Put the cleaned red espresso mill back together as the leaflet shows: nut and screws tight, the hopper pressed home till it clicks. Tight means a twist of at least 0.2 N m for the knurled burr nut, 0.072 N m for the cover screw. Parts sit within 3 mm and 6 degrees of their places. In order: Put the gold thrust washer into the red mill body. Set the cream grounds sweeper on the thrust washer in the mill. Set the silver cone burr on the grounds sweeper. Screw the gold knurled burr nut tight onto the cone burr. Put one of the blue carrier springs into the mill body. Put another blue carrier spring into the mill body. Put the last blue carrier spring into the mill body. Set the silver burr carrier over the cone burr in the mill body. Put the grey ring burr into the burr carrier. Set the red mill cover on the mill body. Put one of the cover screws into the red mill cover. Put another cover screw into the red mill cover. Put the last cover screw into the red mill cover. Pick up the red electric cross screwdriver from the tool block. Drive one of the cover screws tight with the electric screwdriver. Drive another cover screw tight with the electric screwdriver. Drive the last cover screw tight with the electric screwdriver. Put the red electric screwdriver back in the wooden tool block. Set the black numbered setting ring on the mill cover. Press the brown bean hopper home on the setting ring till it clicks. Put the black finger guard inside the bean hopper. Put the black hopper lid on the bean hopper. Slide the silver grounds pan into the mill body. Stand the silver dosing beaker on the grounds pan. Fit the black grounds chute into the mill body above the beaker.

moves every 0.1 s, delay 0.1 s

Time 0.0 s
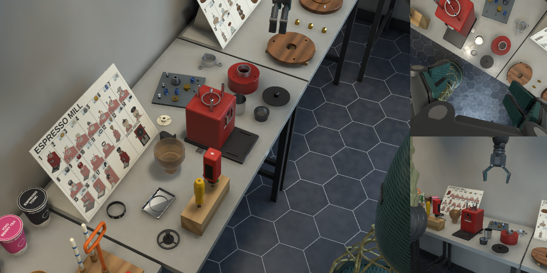C549 R559761596500600499522501597112e620664499

hold
R500497500
R500492500e500492500
R500484499e499483500
R500478499e500478500
R500473499e502478499
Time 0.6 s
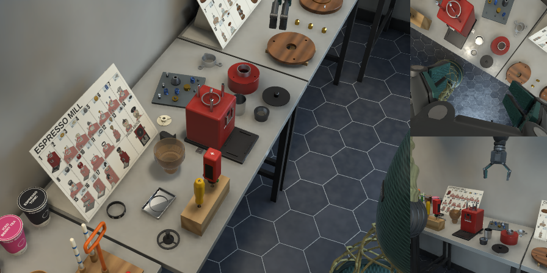C549 R559755596500600499522501597112e620658499

R500474500e502479499
R501478500e501479500
R500480500e500480500
R500481500e499480500
R500480499e500480500
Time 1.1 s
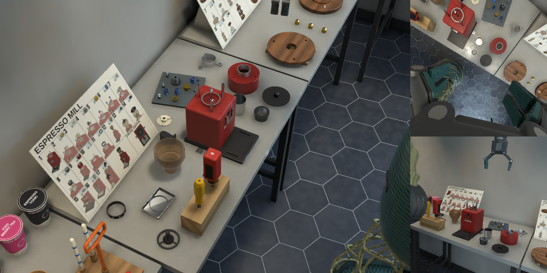C549 R559741597500600499522501597112e620647499

R500480499e500479500
R500482499e499479500
R500487500e497481501
hold
hold
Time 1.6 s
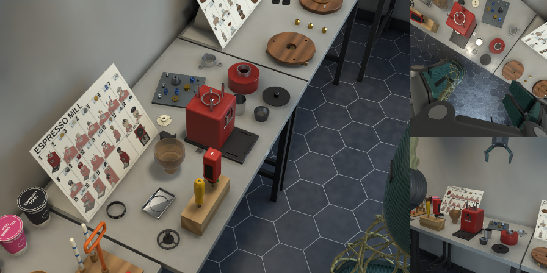C549 R559735596500600499522501597112e620638499

hold
hold
hold
R497503500500501500460
R492509501500503500460
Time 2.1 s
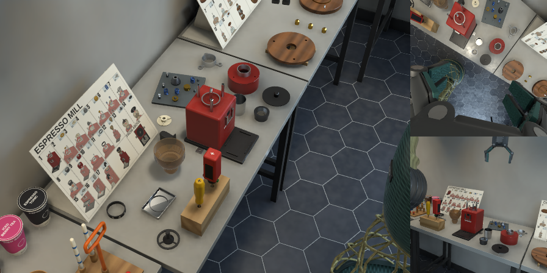C549 R559735596500600499523501597110e619638500

R484517502501506500460
R478524503501509500460
R472532503500512500474
R467537504500514500500e460520507
R465539505500514500500e460522509
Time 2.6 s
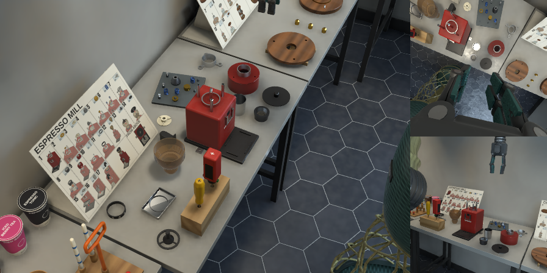C549 R546750598501600499540500591044e604645503

R464540504500514501500e470516519
R465539504501515501500e473516521
R466539505501515501500e468521515
R464540504500514501500e463527510
R463540503500514501500
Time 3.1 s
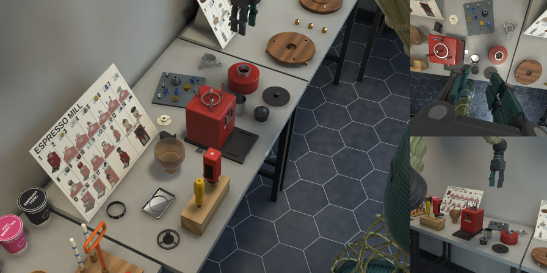C549 R527772601501600499563500577044e585657511

R464539504501515501500
R466539505501514501500
R465539504500514501500
R464539504500515501500e468536508
R464540504501515501500e469538506
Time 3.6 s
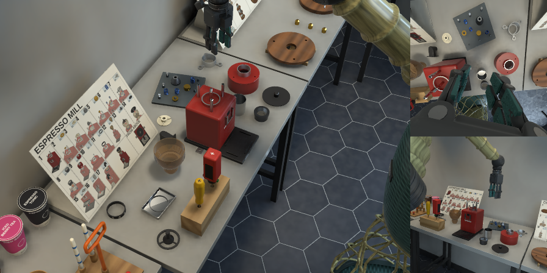C549 R508793603501600499582500557044e567675516

R464540504501514501500e472538508
R465539504500514501500e474538509
R465539505500514501500e475540510
R464540505500515501500e477541510
R464540504501515502500e478542510
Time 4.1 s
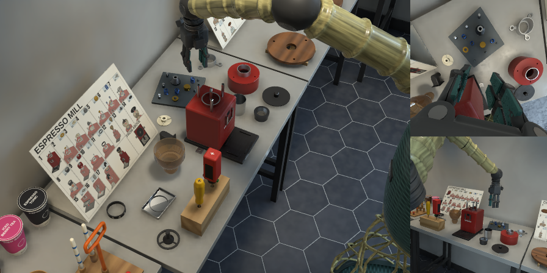C549 R489815606501600499594499533044e552698521

R466537504501514502500e481541510
R469535504500513501500e484540511
R475532503500511501500e487535510
R482530502501510501500
R489525501501508501500
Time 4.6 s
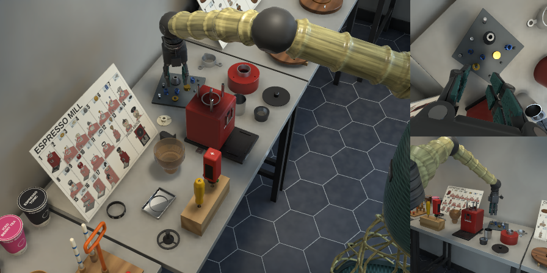C549 R475834608501600500599499510044e544718527

R494519500500506501500
R498513500500504501500
R499508500500502501500
R500503500
R500500500
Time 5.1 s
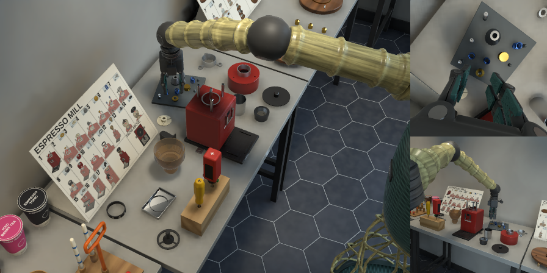C549 R473841608500600500600500504044e542723528

hold
hold
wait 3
R501503500500501500488
R501508500
R502515500
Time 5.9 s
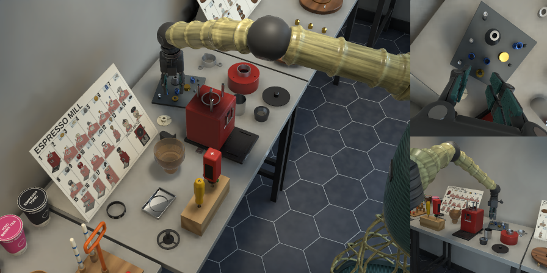C549 R473843608500600500600500503032e542724529

R503520499
R503522499e497514500
R501519500
R500514500
R500509500
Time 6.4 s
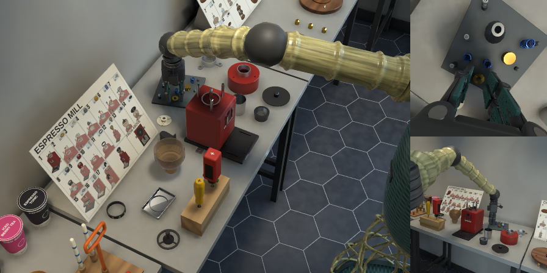C549 R474853608500600500600500503032e541730530

hold
hold
R500499499501500500484
hold
R501500500
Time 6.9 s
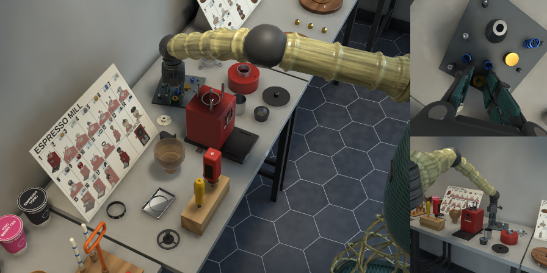C549 R474854608500600500600500503020e541731530

hold
hold
R500500500500500500496
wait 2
R500494499
R500487499500499500500
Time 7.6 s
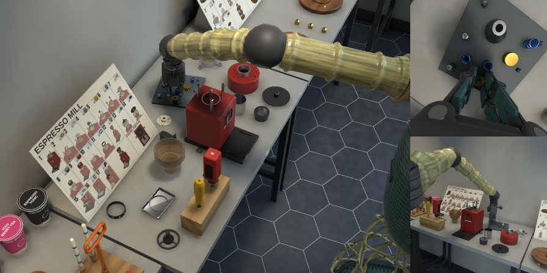C549 R474854608500600500600500503019e541730530

R500474500500497500500
R501464500500495500500
R501453499500493500500e507471493
R502448497500492500500e508469491
R504445494500492499500e511465489
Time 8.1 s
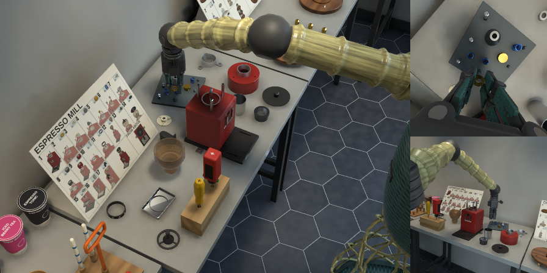C549 R474836608499600500599501511019e544717526

R508446490500491499500e513463486
R513449484499491499500e515462480
R517453478500491499500e517461477
R521457473500491499500e525452483
R525461469500491499500e532445490
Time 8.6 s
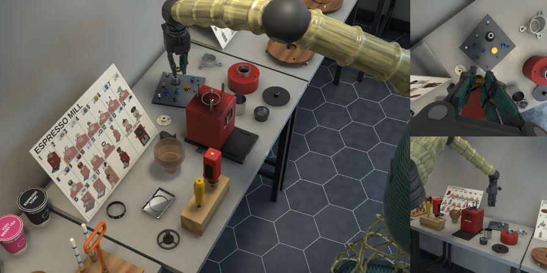C549 R480809600499600501596500528019e554694516

R528466466499491499500e536445493
R529473463499491499500e539447497
R529483460499491499500e537455495
R530491460499491499500e534463494
R528498464500493499500e528471496
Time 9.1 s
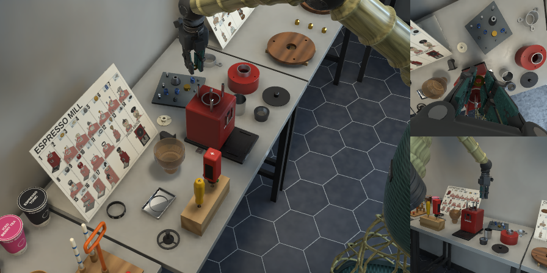C549 R495795580499600500590500544019e573668513

R523501469500494499500e521479494
R518504476499495499500e513488492
R513506482499496500500
R507507490499497500500
R502507497
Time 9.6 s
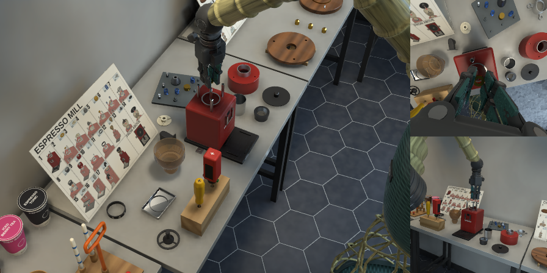C549 R505796567499600500585500552019e580661510

hold
hold
R501499499
hold
hold
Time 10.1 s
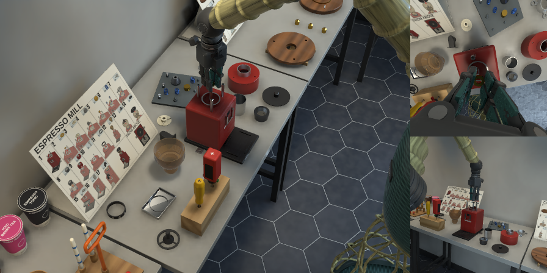C549 R506797567500600500585500553019e580662510

hold
hold
R500500499
hold
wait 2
R500500498500499500500
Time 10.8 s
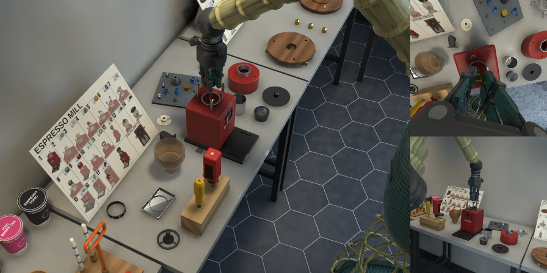C549 R506798567500600500585500553019e580662510

R499501497
R499503498
R500505499
R501506500
R500506500
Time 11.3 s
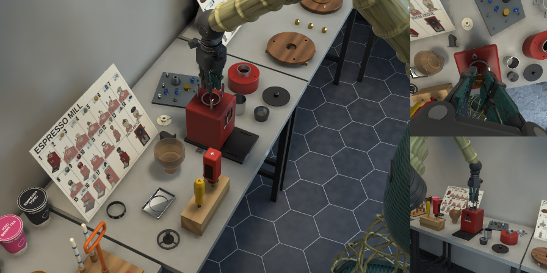C549 R506800566500600500584500554019e579662510

R500505500
R500504500
R500504500
R500504499
R500504499
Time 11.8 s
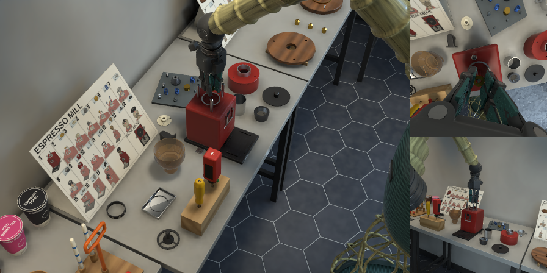C549 R505802566500600500584500554019e578664511

R500505500501500500500
R500505500
R500506500
R500505500
R500499500
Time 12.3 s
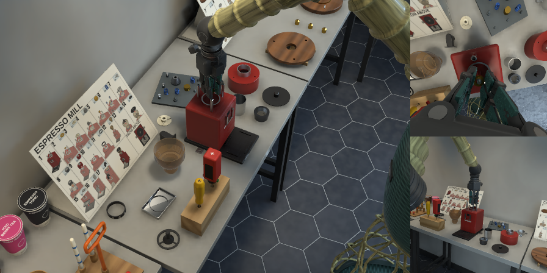C549 R505804566500600501584500554019e577665511

R500499499
hold
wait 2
R500500500
hold
R500501500
